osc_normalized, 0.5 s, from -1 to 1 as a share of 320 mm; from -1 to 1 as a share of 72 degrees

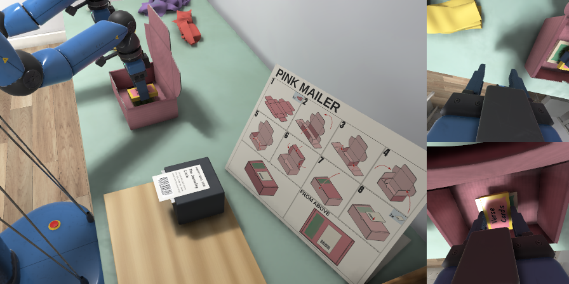R 507 49 50, 10 0 -99, 0 -100 0, 54. L 461 270 122, 0 0 -100, 0 -100 0, 55. Base. Camera 316 -913 713, 30 67 -68, 91 -42 0

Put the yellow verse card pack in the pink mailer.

[-0.002, 0.001, -0.052, 0.000, 0.000, 0.000, -0.41, 0.000, 0.000, 0.000, 0.000, 0.000, 0.000, -0.16, 0.000, 0.000, 0.000]
